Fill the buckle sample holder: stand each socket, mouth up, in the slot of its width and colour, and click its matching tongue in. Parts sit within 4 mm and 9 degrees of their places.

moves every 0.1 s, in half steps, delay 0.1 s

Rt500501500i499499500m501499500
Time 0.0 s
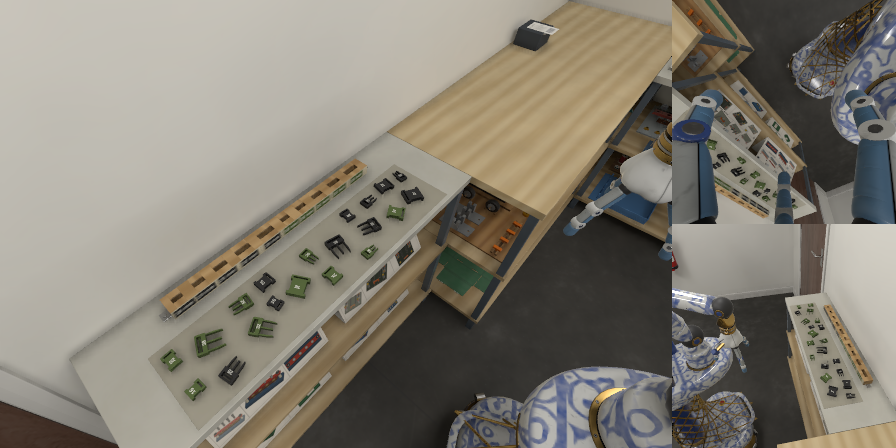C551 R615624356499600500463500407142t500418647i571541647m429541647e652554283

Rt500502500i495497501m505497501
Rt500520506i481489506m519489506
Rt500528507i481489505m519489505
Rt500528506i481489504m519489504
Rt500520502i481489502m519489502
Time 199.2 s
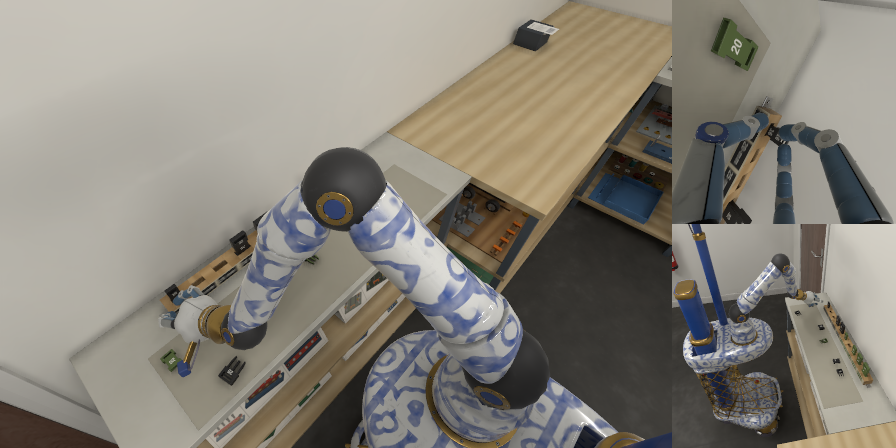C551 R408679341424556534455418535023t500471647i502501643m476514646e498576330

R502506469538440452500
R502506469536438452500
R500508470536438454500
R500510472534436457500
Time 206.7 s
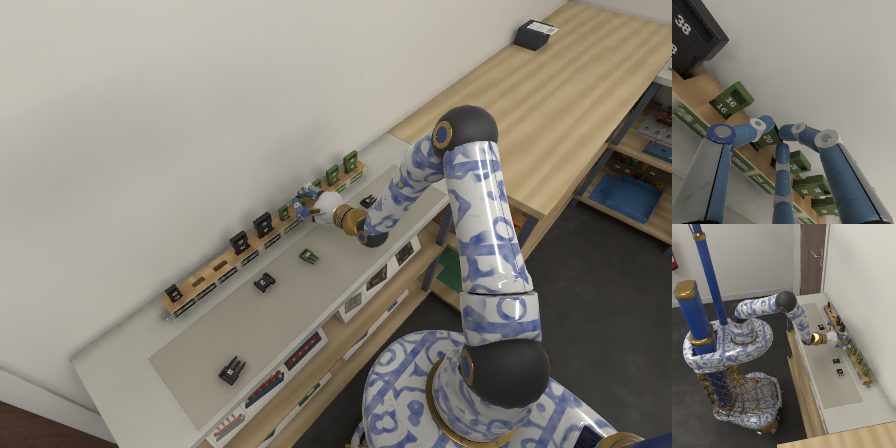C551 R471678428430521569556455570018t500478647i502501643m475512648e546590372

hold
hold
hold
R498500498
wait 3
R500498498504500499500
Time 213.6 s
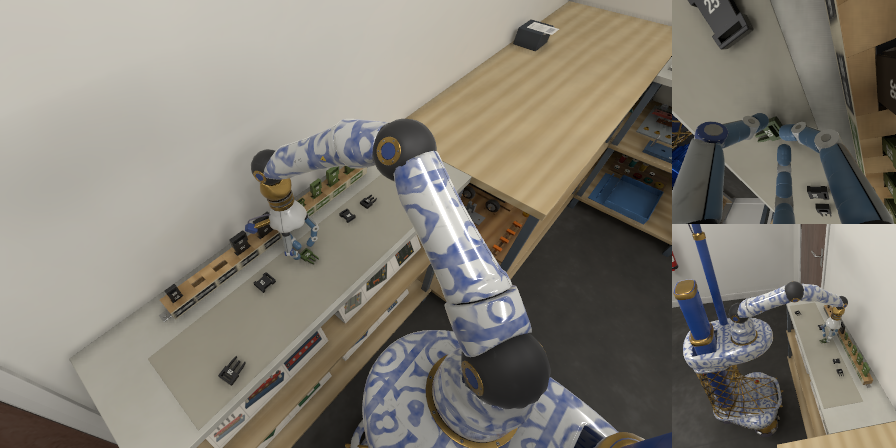C551 R470693394516598488515510598023t500471646i502501643m476514647e522592366

R500512500
R500510500
R500508500
hold
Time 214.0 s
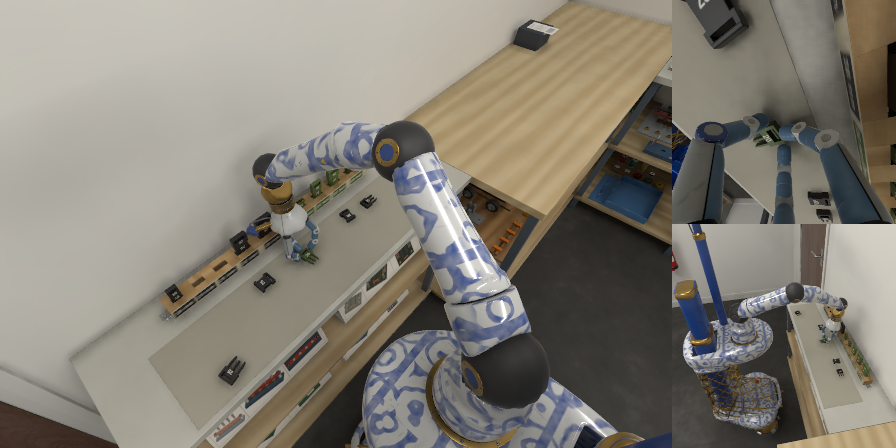C551 R470695394516598487515510598023t500471646i502501643m476514647e522594367

R500502500
hold
hold
Rt500502500m503498500
Rt500504501m503498501
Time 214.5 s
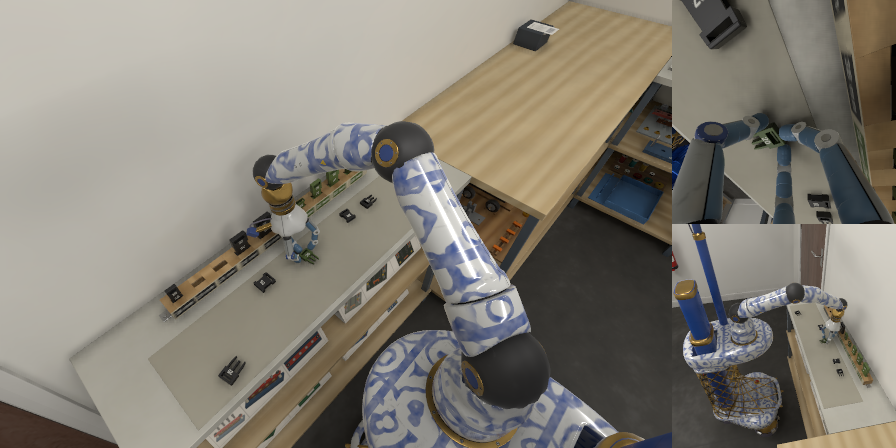C551 R470696394516598488515510598023t500472646i502501643m476514647e522594367

hold
Rt500505500m503498500
Rt500505499m503497500
Rt500506499
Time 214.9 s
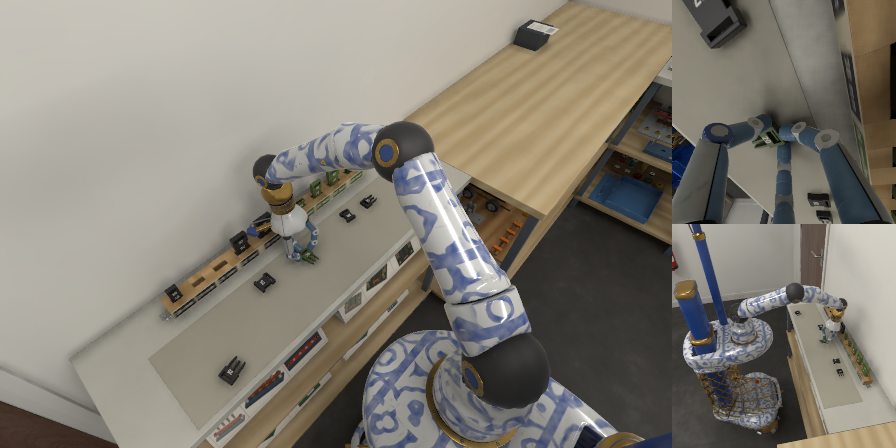C551 R470696394516598488515510598019t500476647i502501643m477513648e522594367

Rt500506499
R500502500498500500500t500506499m505496499
Rt500507499m506495498
Rt500507498m505494498
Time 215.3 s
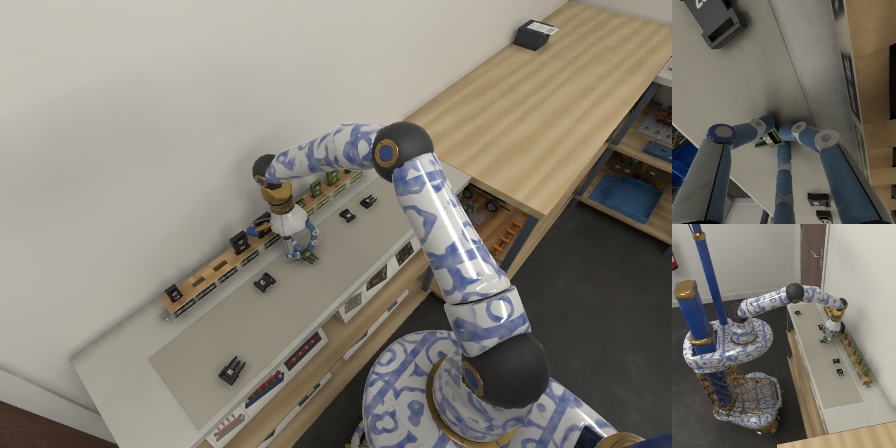C551 R470695394517598487515510598017t500479647i502501643m477514648e522594367

Rt500507497
Rt500505497
R500498500502498500500t500503498m505493498
R501482504512498496500t500502498
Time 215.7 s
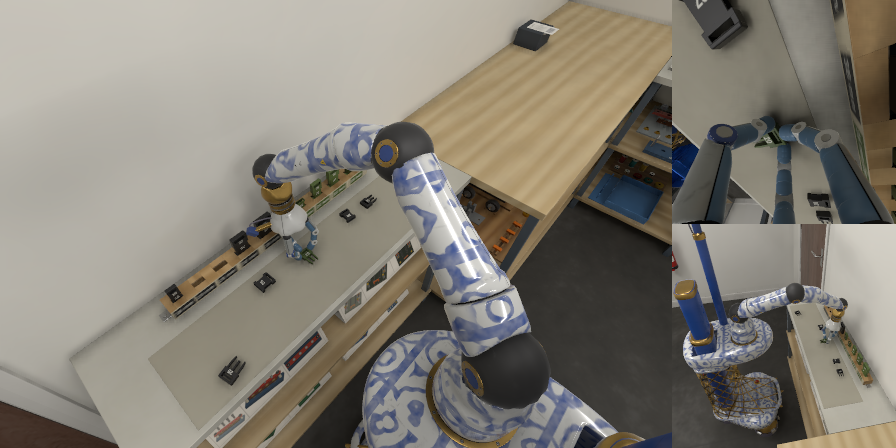C551 R470695394517598488515510598017t500479647i502501643m477514648e522594367

R501464506523496493500
R499456510545494488500t500503497
R500458516564492485500
R499462518573490489500
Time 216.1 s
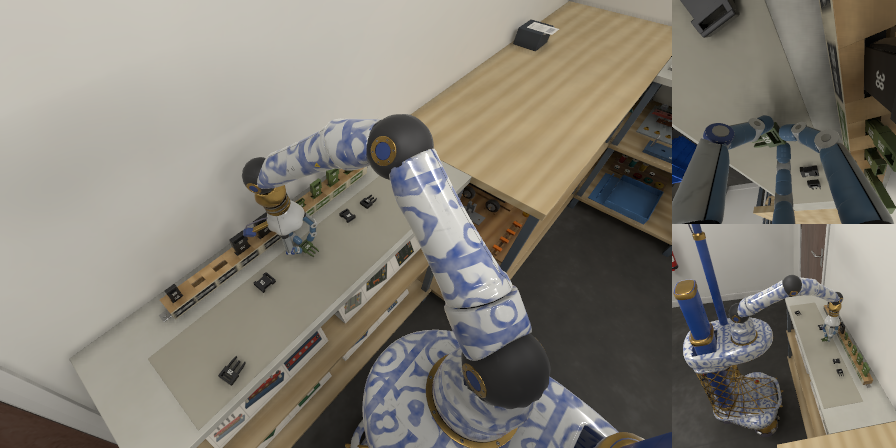C551 R470688397525595517510479597018t500477646i502501643m477513648e517583357

R501466520576486495500
R503472522569484504500
R503476520560484512500
R505480520549484517500
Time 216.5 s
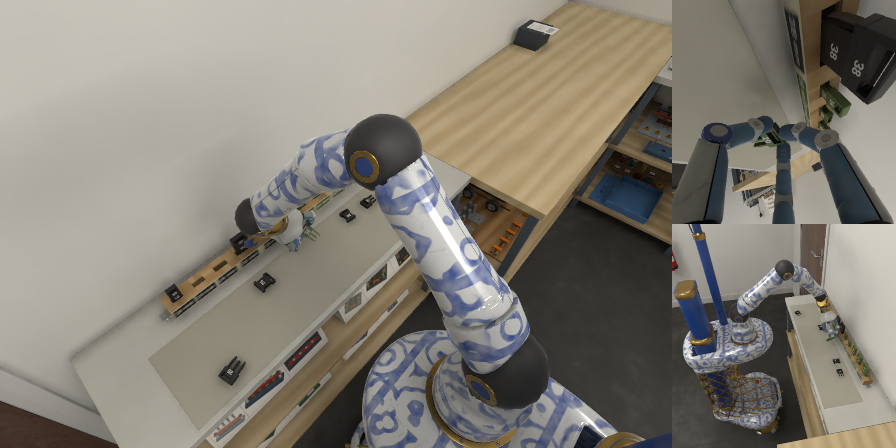C551 R471681403520575563503436577018t500477645i502501643m477512648e510574342

R505482520543482520500
R505484520536482523500
R505486520530484528500
R507488521525484533500
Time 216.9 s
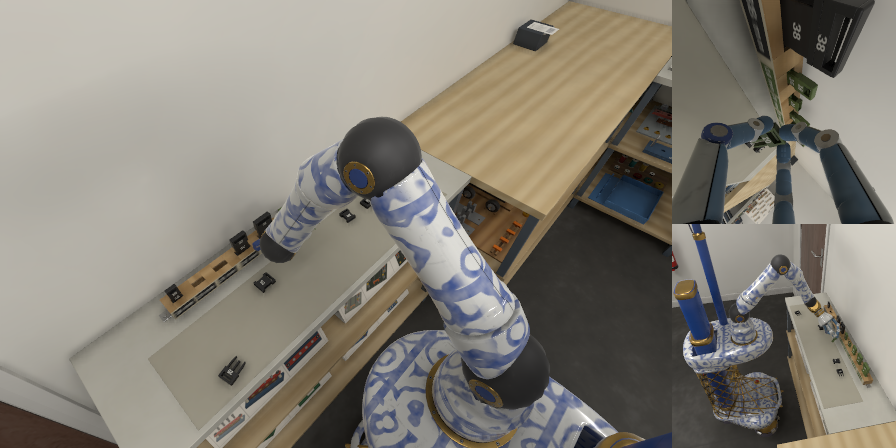C551 R471678408503559580506420559018t500477645i502501643m477512648e509572338

R507486523522484537500
R506486525516482544500
R504486528511480547500
R504486528505480550500
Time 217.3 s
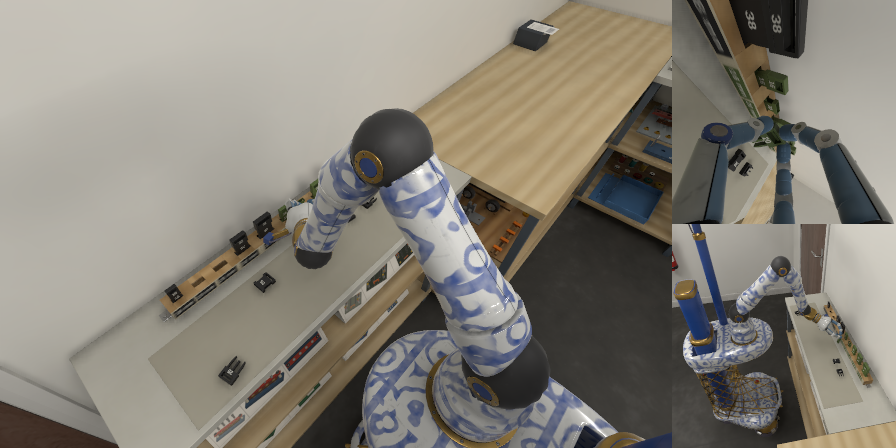C551 R472674413478544587523416549018t500477645i502501643m477512648e513571341

R504486530501480552500
R505486534496478555500
R503488536492474554500
R503492534490474546500
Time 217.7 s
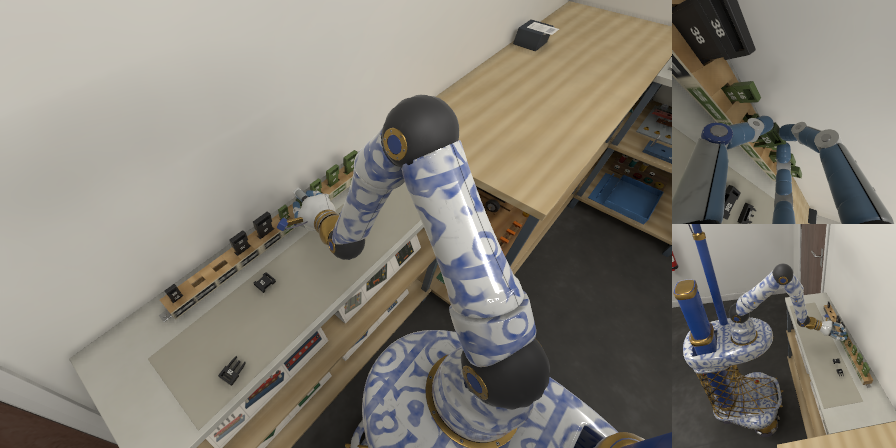C551 R471671421448530580548432556018t500477645i502501643m477512648e527575355

R500496530489478538500
R495502525492484527500
R493508523496488517500
hold
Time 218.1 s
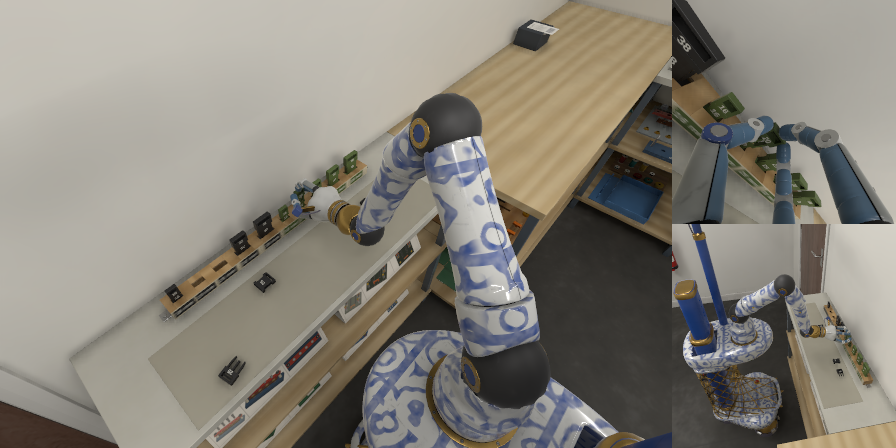C551 R470671426434522572553446565018t500477645i502501643m477512648e535580363

R499502506
hold
hold
hold
hold
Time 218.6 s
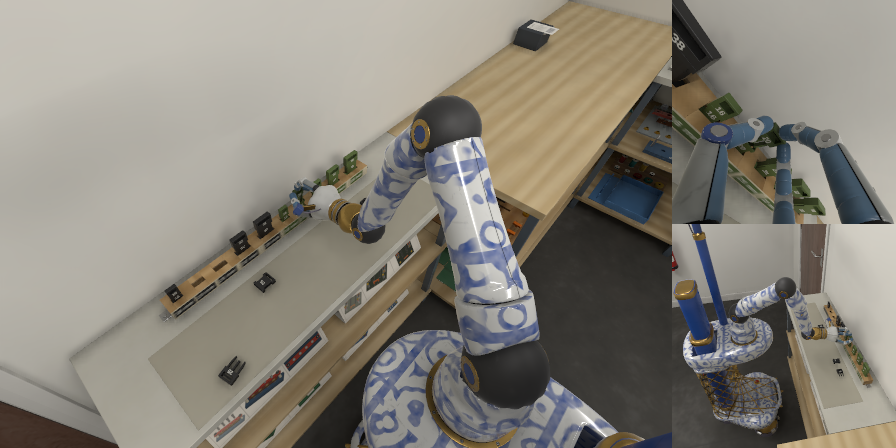C551 R470671426433521571553446566018t500477645i502501643m477512648e535581364

R500500502500502500500
R498500502502506500500
R498502502504508499500
R500504500
R502506500
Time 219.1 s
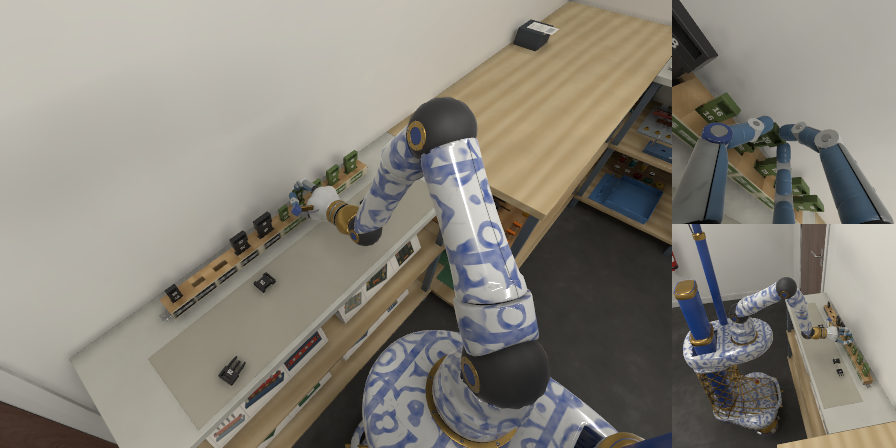C551 R470671427436520574555445563018t500477645i502501643m477512648e534582364

R500510500
R500512500
R500512500
R500514500
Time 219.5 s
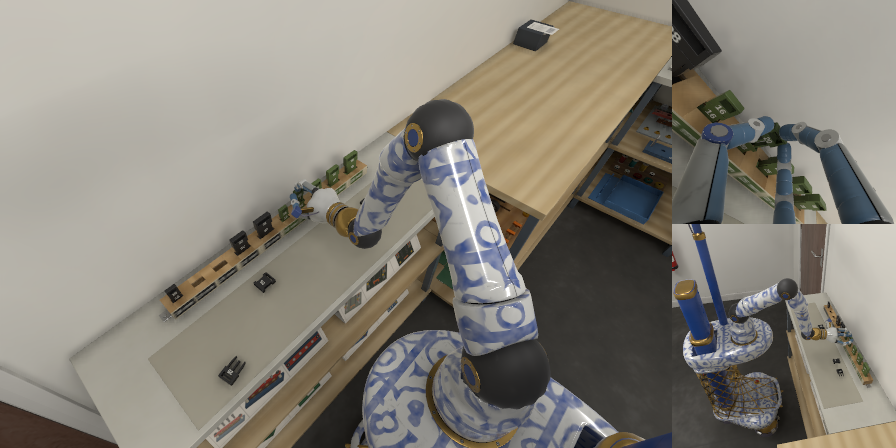C551 R470673427436520574555445563018t500478645i503502643m478514648e533584365

R500516500t500502502
R500514500i498498499
R500498500i495496497m504493498
Rt500505500i498498499
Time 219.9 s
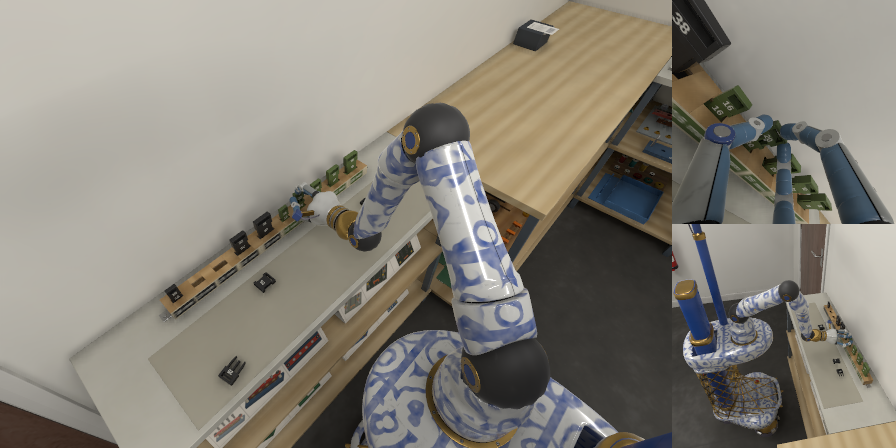C551 R470676427436520574555445563019t500476648i503502643m478512648e533586366

Rt500507499i498499499
Rt500509497m505494498
hold
hold
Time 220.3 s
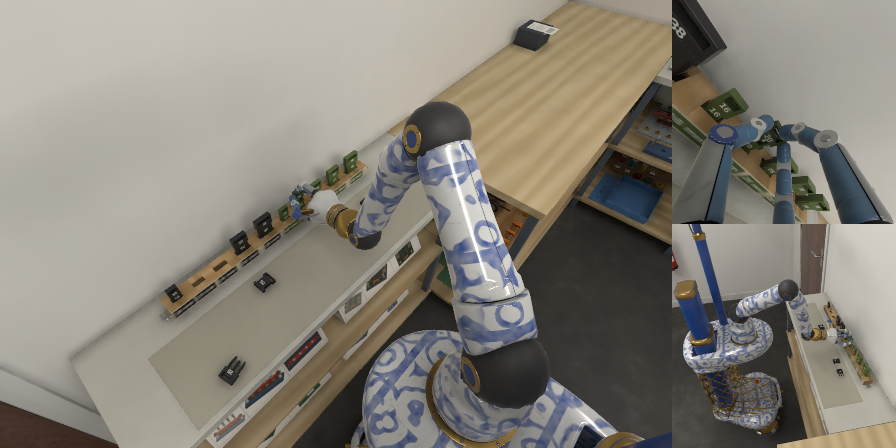C551 R470674427436520574555445563017t500478648i502501643m477513649e533584365

R500498500
hold
hold
hold
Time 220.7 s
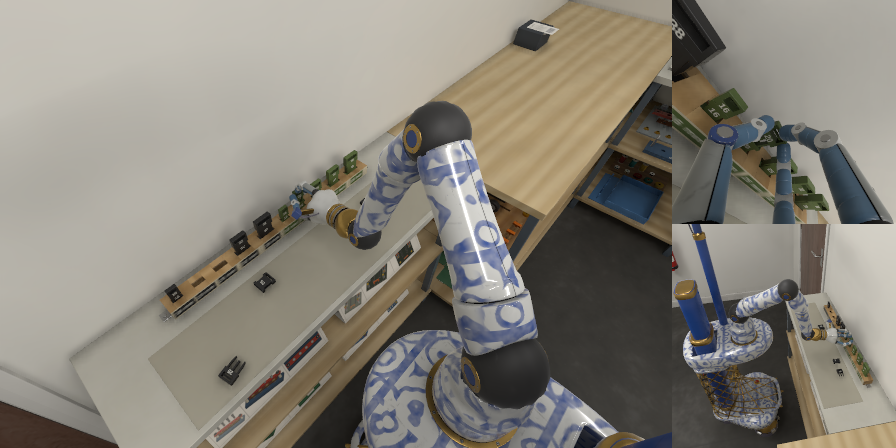C551 R470674427436520574555445563017t500478648i502502643m477513649e533584365

R502500500502496500500
R504504497508492501500
R506508499510488501500
R504508499512486500500
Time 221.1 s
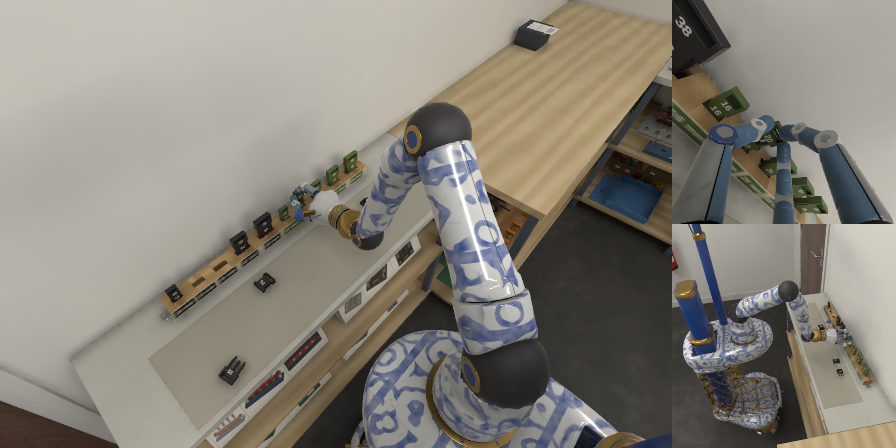C551 R470675427433517572553443563017t500478648i502502643m477513649e534585366

R504508499510488501500
R502510500
R500512500
R500510498
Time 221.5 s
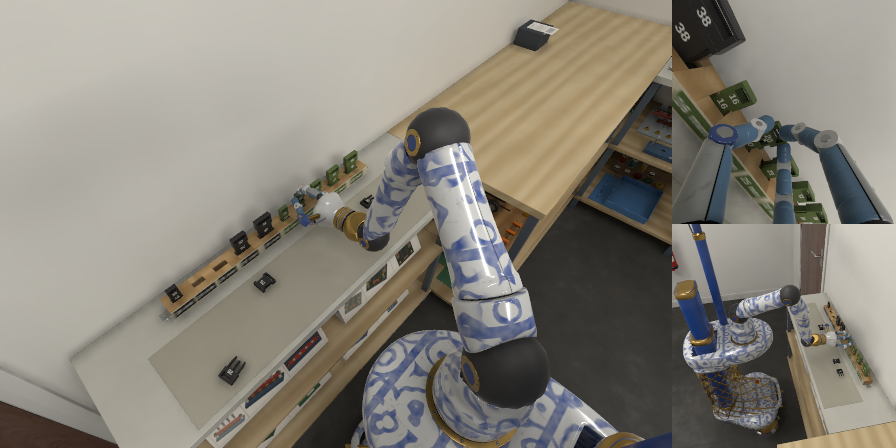C551 R471677427428514568549439563017t500478648i502502643m477513649e535589369

R500510498
R500510500
R500508500
R500506500
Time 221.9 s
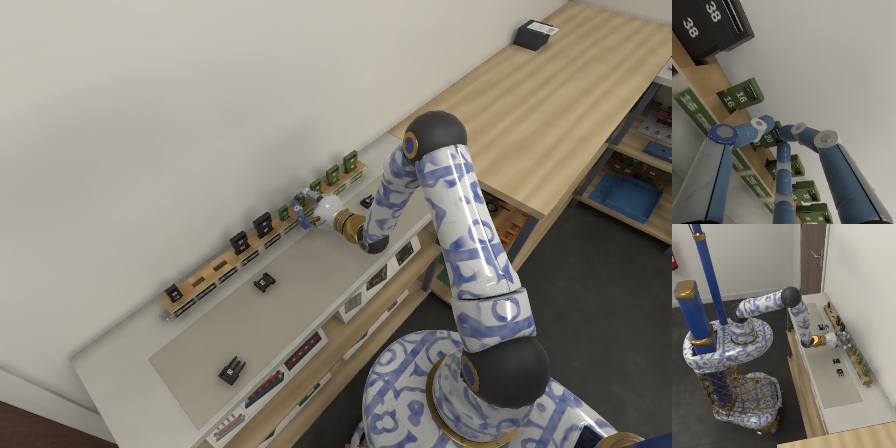C551 R470679426428513568549439563017t500479648i502502643m477513649e534592370

R500506500
R500506500t500500498i501499500
R500508500t500498498
Ri501497499
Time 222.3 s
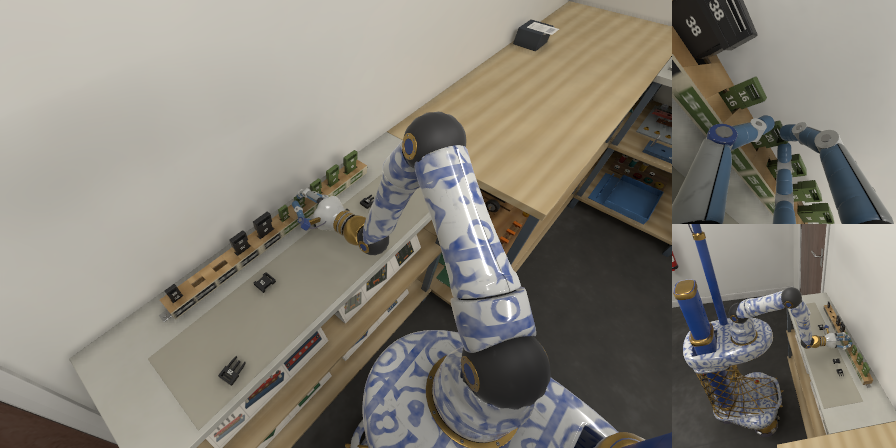C551 R471679426428513569549439563019t500477647i503502643m479513648e534592371

R498508500t500501498
R498508500t500504499i497496497
Rt500505500i494497497
R500500500500500500500
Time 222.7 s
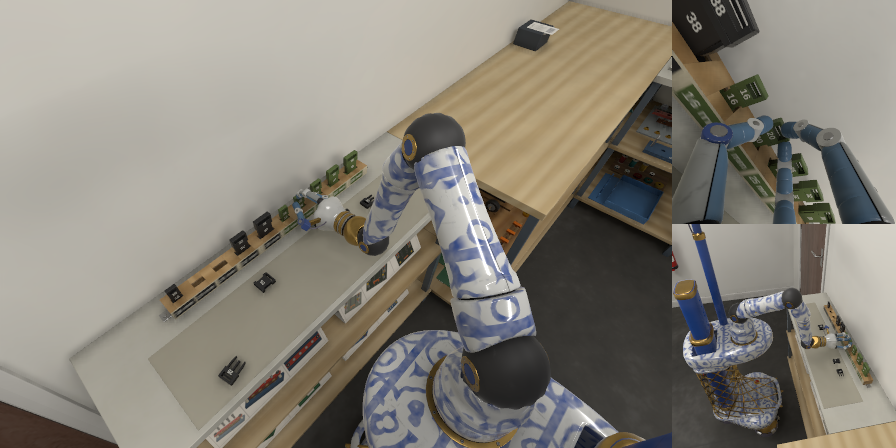C551 R471680427428513569549439563018t500478646i506502644m480513648e534593371

hold
Rt500502500i497499499
Rt500503500m505494498
Rt500504499
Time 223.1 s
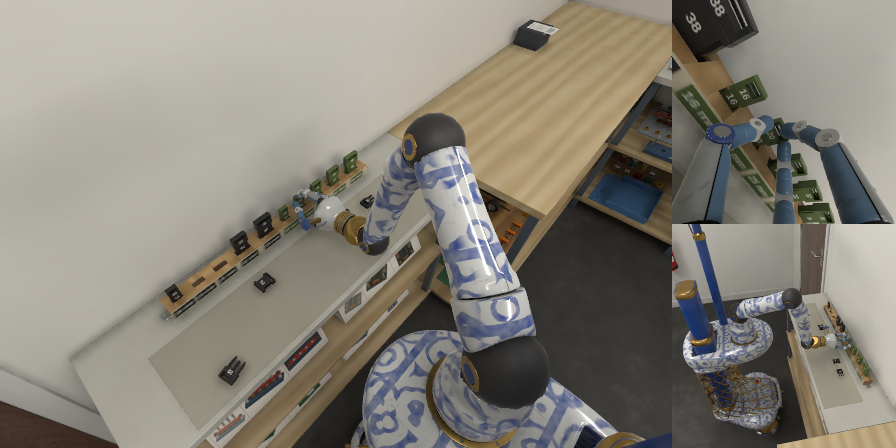C551 R471680427428513569549439562018t500478647i504502644m479512648e534593371

Rt500505499i497499499
R498502498t500496499i496499498m498501500
Rt500496499i494499497m496502500
hold
Rt500494500i494497496m497500499
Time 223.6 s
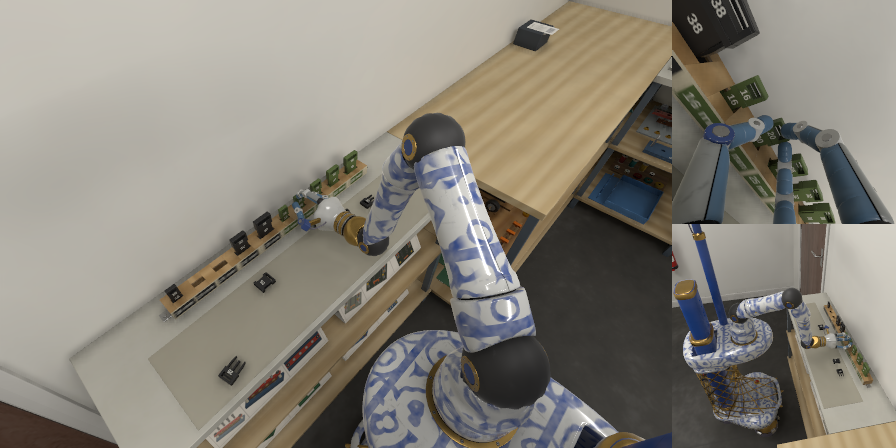C551 R470680426428513569549439562021t500475646i504503644m477514649e534593371

Rt500495501m500499500
Rt500497501i495495496m501499500
Ri495494496m502499500
Ri496494496
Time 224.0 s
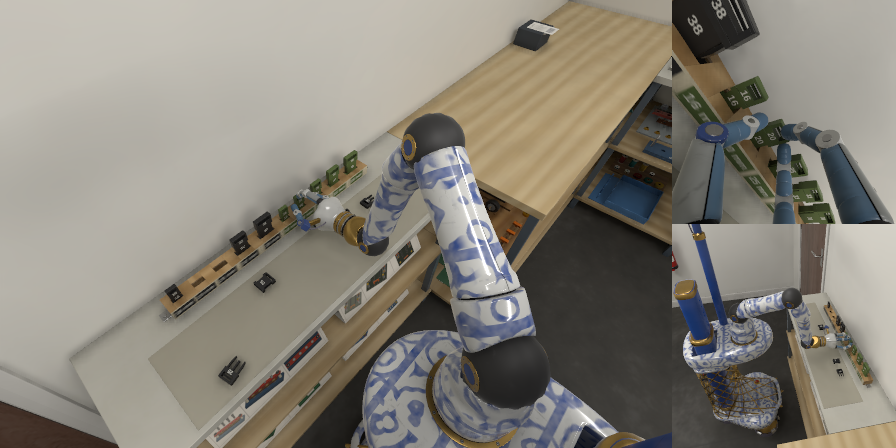C551 R470680426428513569549439562025t500470647i503503644m476514648e534593371

Ri496494496
hold
Rm501500500
hold
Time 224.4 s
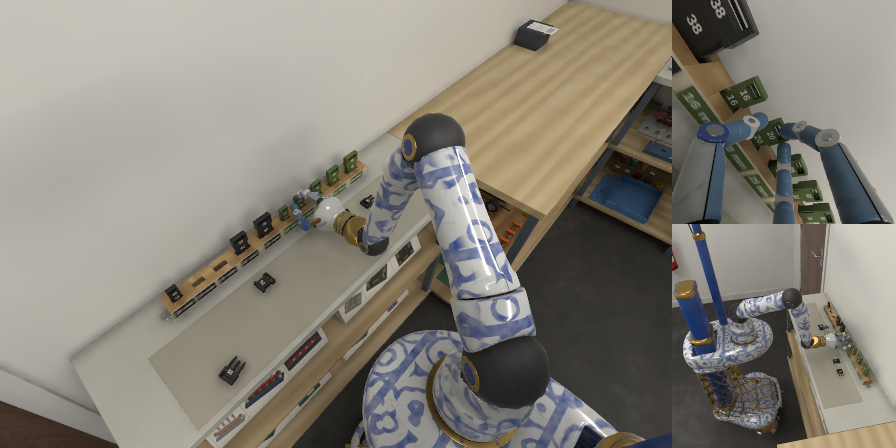C551 R471680426428513569549439562024t500471647i504501644m477513648e534593371

hold
R517494490501494492500
R533486479504488483500i495495496
R544486480514478470500
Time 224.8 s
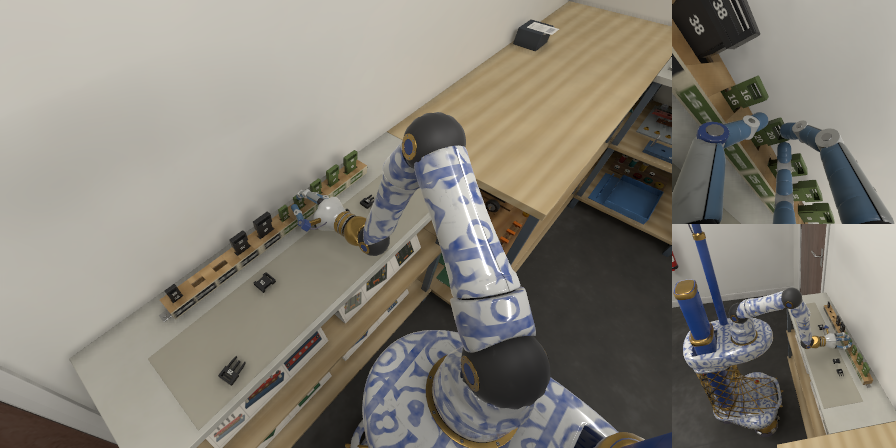C551 R473679425427515567545437563022t500471647i502499642m478513648e536589369

R544492486524464456500i498498499m499500500
R545498490531456449500m499500499
R544500494535452447500t500501499m498501499
R540502496536450444500m498501499
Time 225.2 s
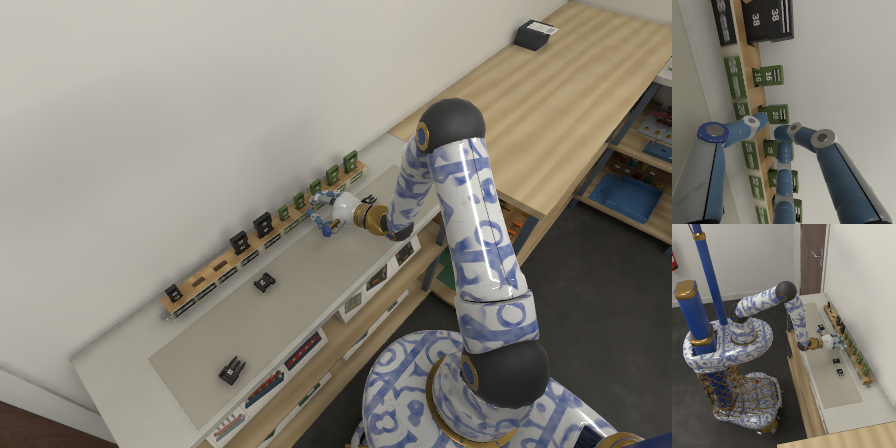C551 R480678421420527553513420559023t500471647i499496640m477513648e538583366

R536504499538450444500
R534504499537450446500
R532504499537450446500
R531506502537450446500
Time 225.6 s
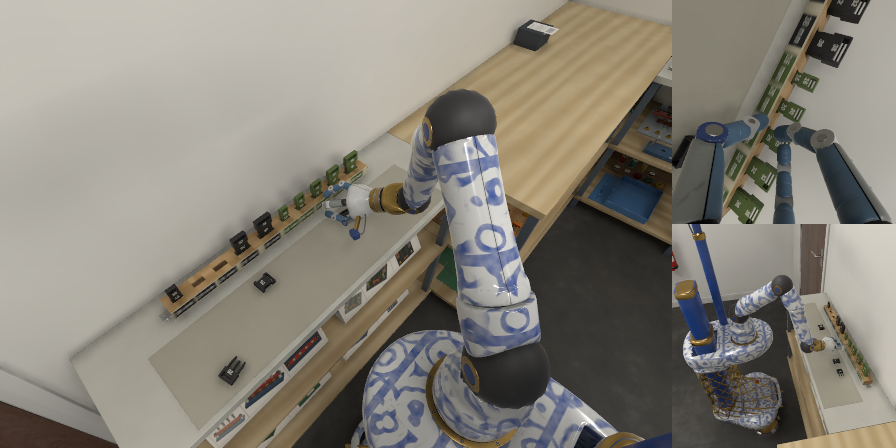C551 R489680420420550531456414526024t500472646i499496640m475514647e538576360

R527506502535448448500
R526506500533446449500
R526506500535446448500
R522508501533446449500
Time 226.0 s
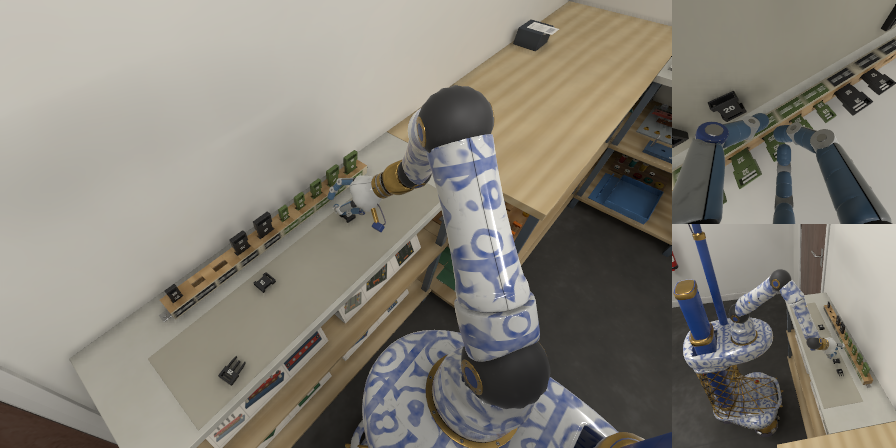C551 R494682419431569520428431489024t500472646i499496640m475514647e535573357

R520508501531444449500
R520510499531442449500
R520512499529442451500
R520514497525440452500
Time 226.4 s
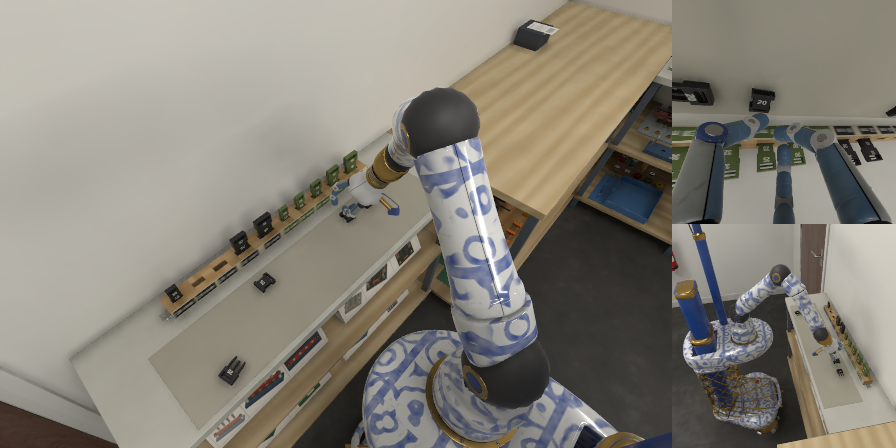C551 R500684419456589514425472440024t500472646i499496640m475514647e526571351

R518516497524442454500
R514516498520448459500
R512518498515456465500
R508520497508468475500
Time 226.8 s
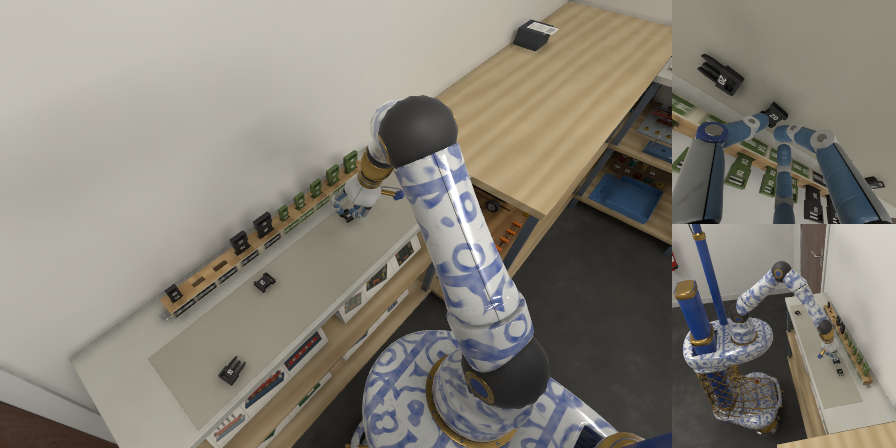C551 R505688419479596516452504413024t500472646i499496640m475514647e519573348

R506522497504480483500
R504514497501490492500
hold
R500500500
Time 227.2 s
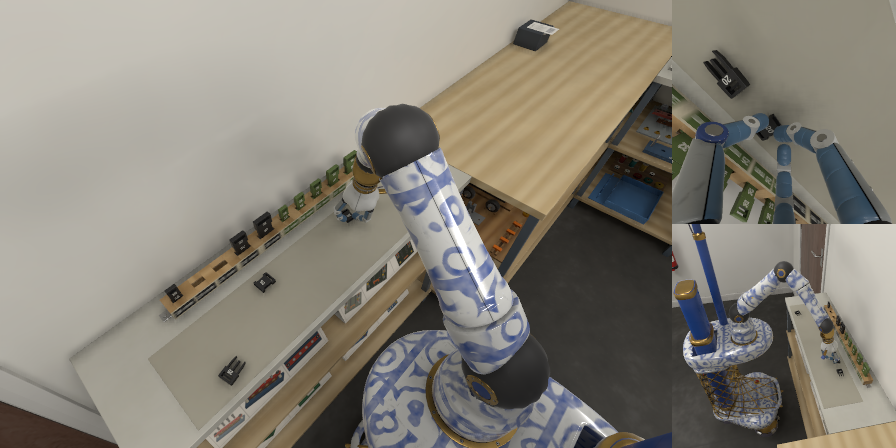C551 R506691418486598516464511407024t500472646i499496640m475514647e516574348

hold
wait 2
R498502500
R497506505500502500500
R497510505
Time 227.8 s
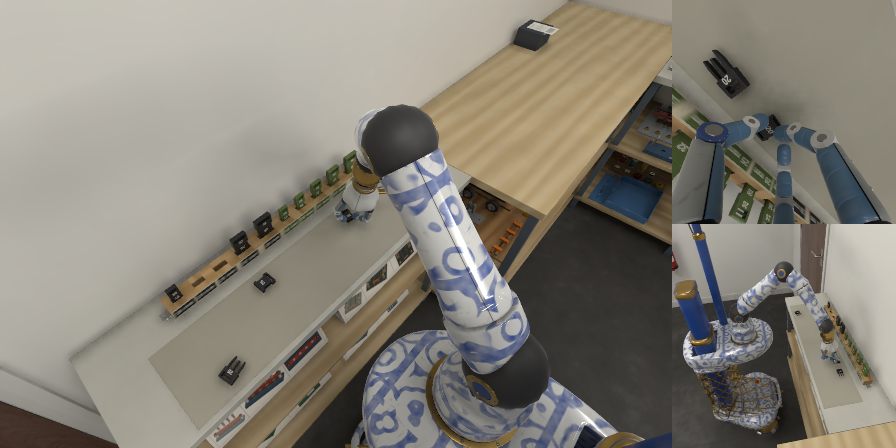C551 R506692419487598516464511407024t500472646i499496640m475514647e516575349

R498510502
R500510500
R500510500
R502512500
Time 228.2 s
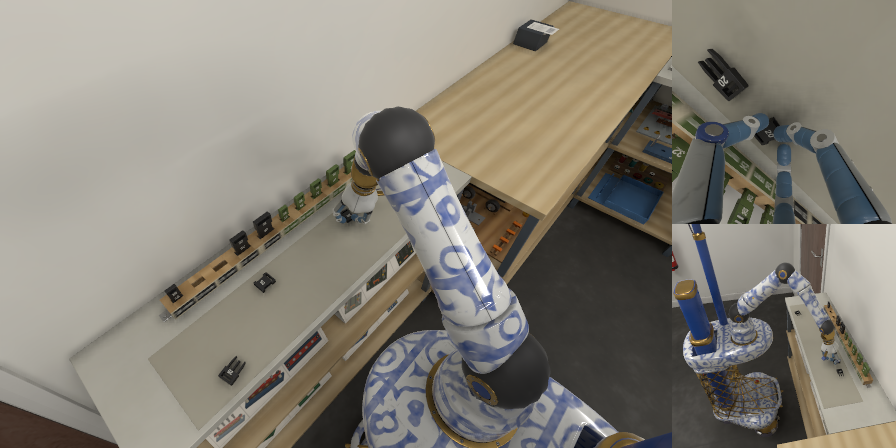C551 R505694419487598516464511407024t500472646i499496640m475514647e515576350

R502510500
R500506500
hold
Rm500500499
hold
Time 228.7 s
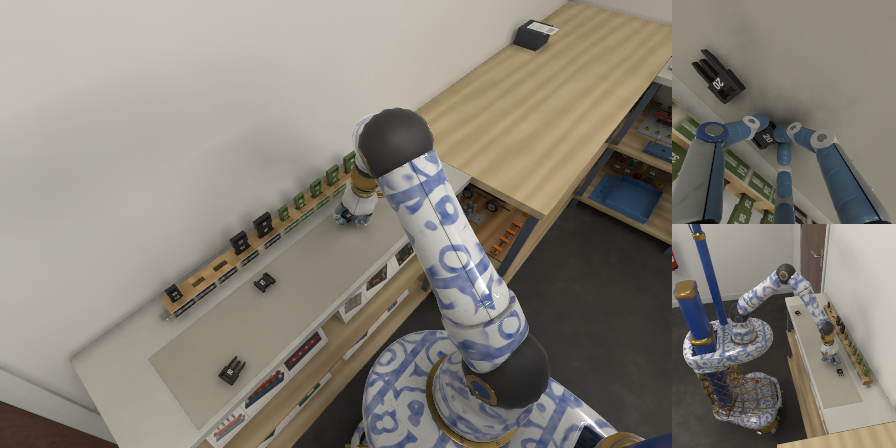C551 R505696419487598516464511407024t500472646i499496640m475514646e515577350

Rm499500499
Rm499500500
hold
R502500502
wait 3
Rt500504501i502503502m503499501
Ri503504502
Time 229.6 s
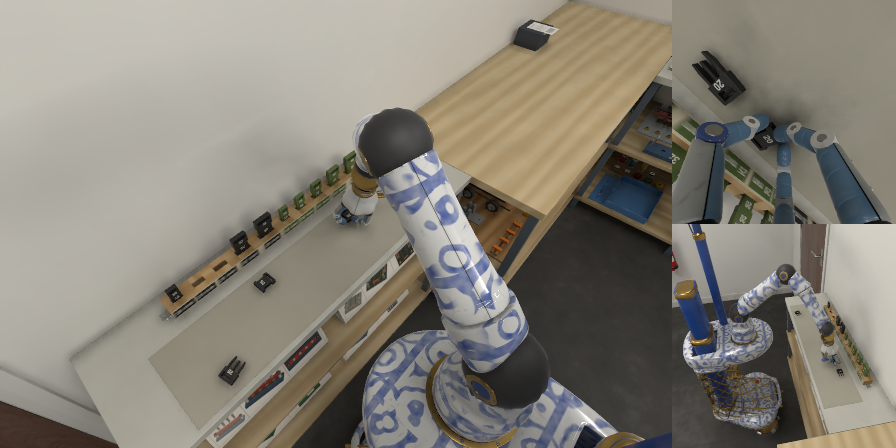C551 R506696419487598517464511408025t500472646i499496640m475514646e515577351

Rt500505500i503504502
Rt500505500m503499501
Ri501502501
Rt500504499
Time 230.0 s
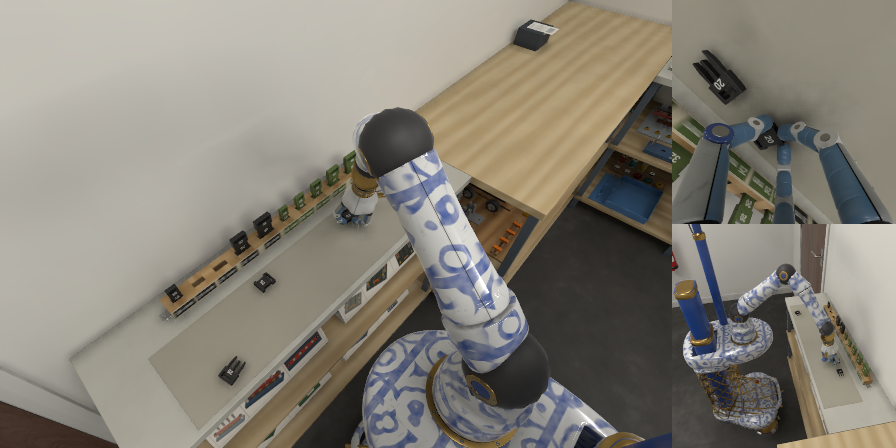C551 R506696419486598517464511408019t500477647i502500642m476514648e516577351

Rt500505498m504498500
Rt500505497m504497499
Rt500505497
R500504500500500498500
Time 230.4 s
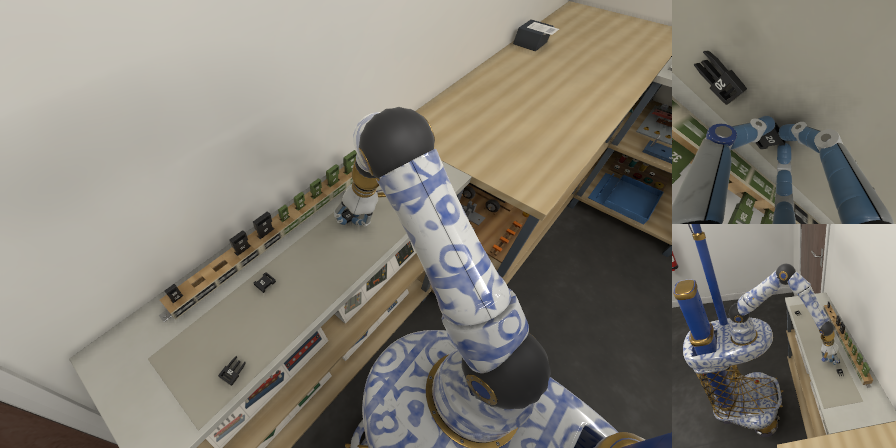C551 R506695419486598517463511408018t500480646i502501643m476514648e516577351

hold
Rt500503500
R500500498500502500500t500502500
R493488491499510506500t500502501
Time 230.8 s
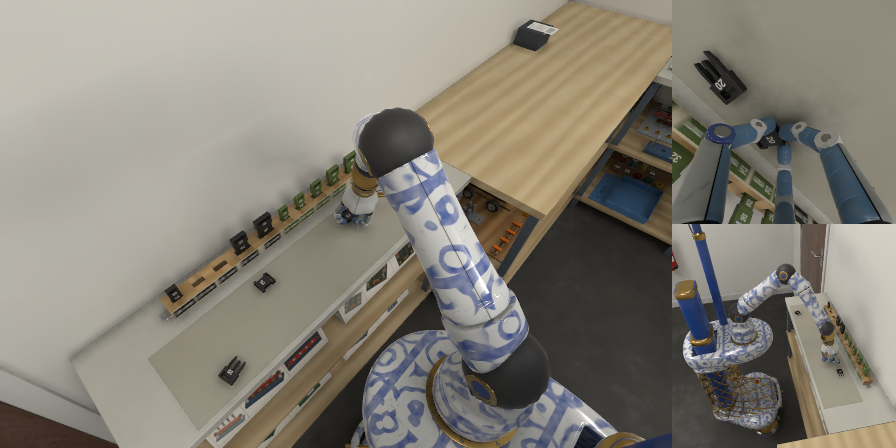C551 R506695419487598517463511408018t500480646i502501643m476514648e516577350

R482474484498522514500t500502501
R468466476494540527500
R459472468487556536500t500502499
R452476462482564543500t500501498
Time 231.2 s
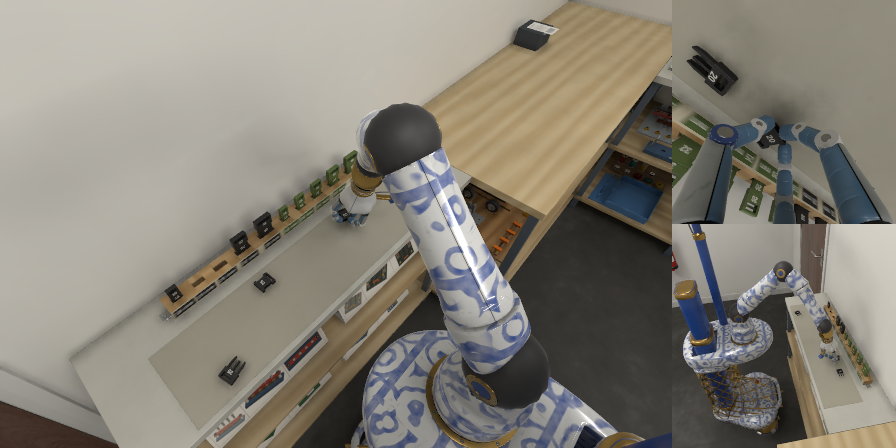C551 R502691416479596517448504415018t500479648i502501643m477515648e518573347

R448480461478568546500t500498498m504497499
R445482457474568546500
R443484456472568546500
R443486454470564545500
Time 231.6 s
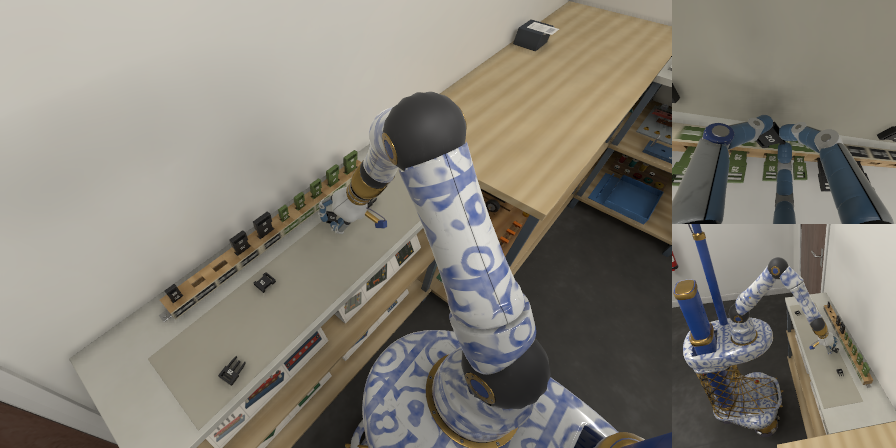C551 R489686407456588520416468456019t500476647i502501643m479514648e524567344

R441486452470564545500
R439488452470560543500
R437488453472556542500
R434490451472554542500
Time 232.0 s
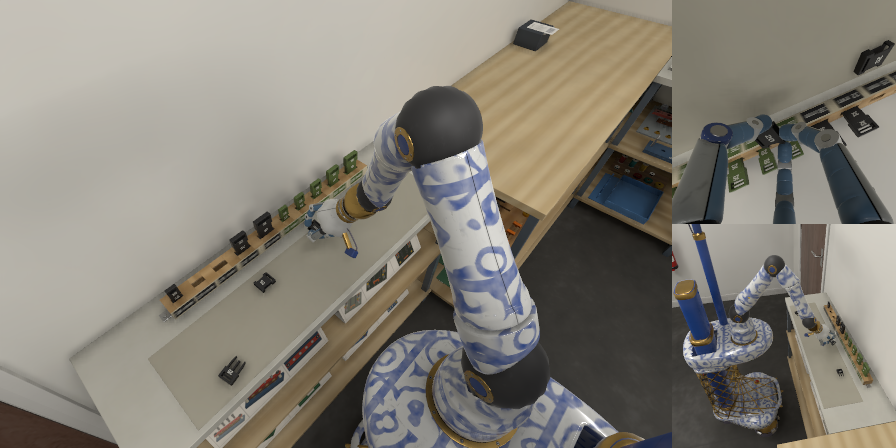C551 R475683398440576526422437505018t500475647i502501643m479513648e525565341

R432490449470554543500
R428490450470552543500
R424490448472552542500
R419490445472550542500
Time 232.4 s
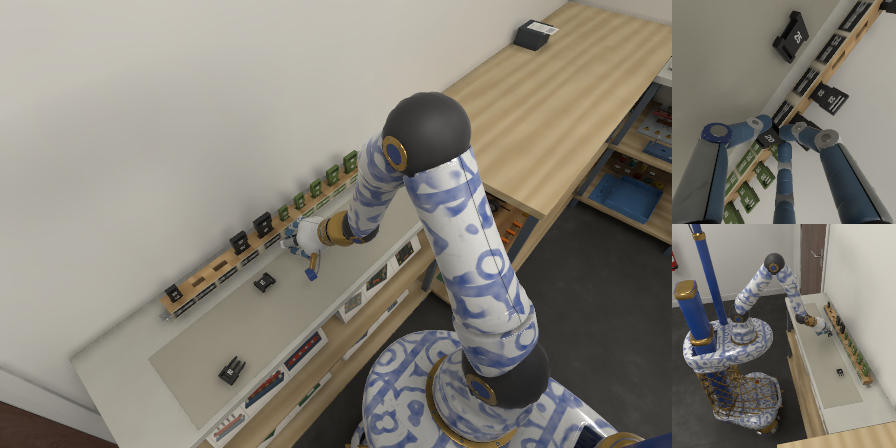C551 R460680387431563537454423545018t500475647i502501643m479513648e518566337

R413488442472548546500
R405490441475548550500
R397492442475550554500
R389494443476550560500e413556468
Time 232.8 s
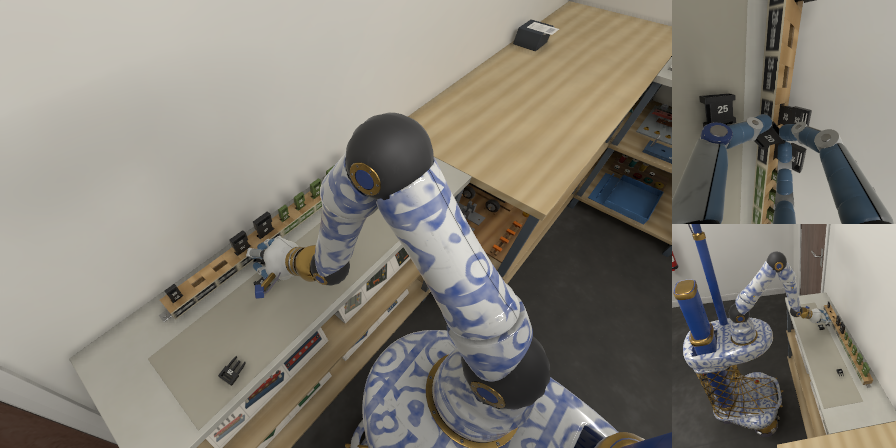C551 R444678377428549549494426567018t500475647i502501643m479513648e509569333

R388494449479546562500
R398498462484536555500
R414504480490526544500
R439508497496514527500
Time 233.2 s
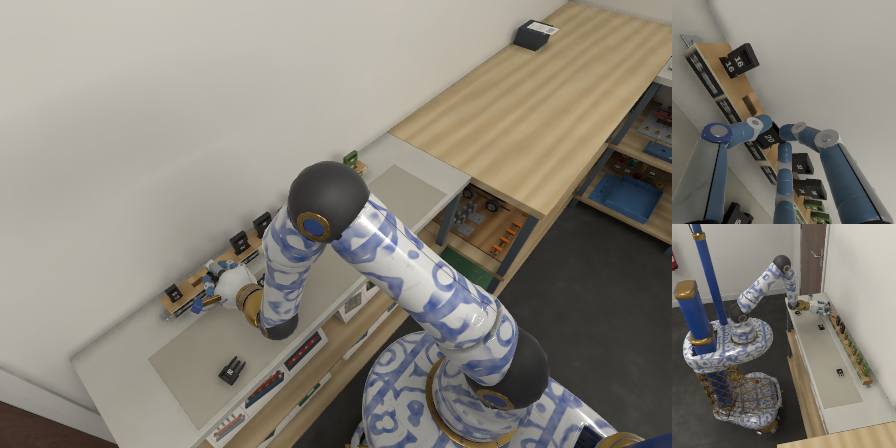C551 R419677367431527567548448570019t500475647i502501643m479513648e490585328

R460508506500504512500
R481504507
R494502503500498502500
hold
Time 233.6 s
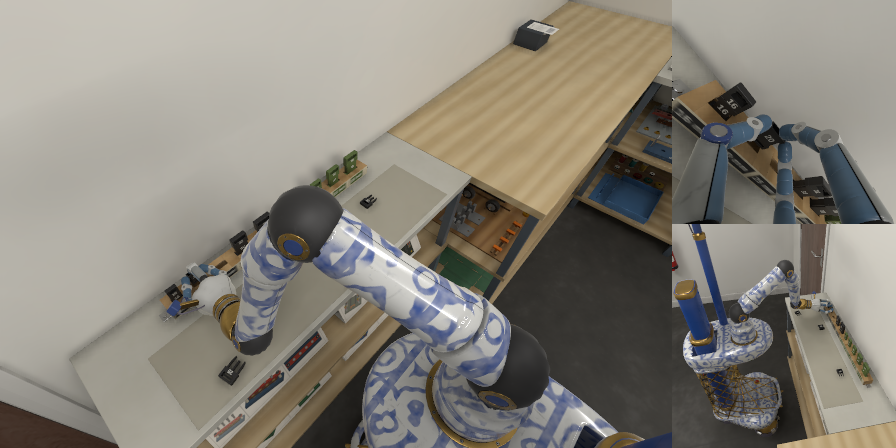C551 R412679368432522570555453569019t500475647i502501643m479513648e487589328

R500498502
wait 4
R500498500
hold
hold
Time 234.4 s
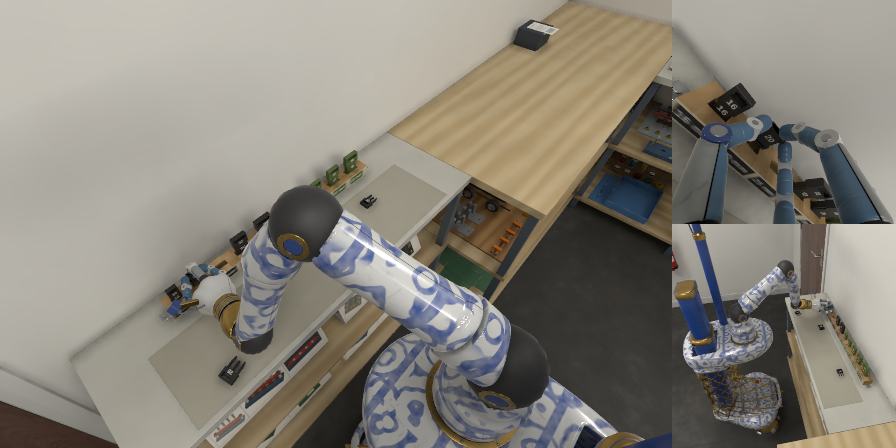C551 R412678368431521569555453569019t500475647i502501643m479513648e487589328

hold
R500500500498502502500
R502500500495504507500
R504500499491504509500
R506500499489504510500
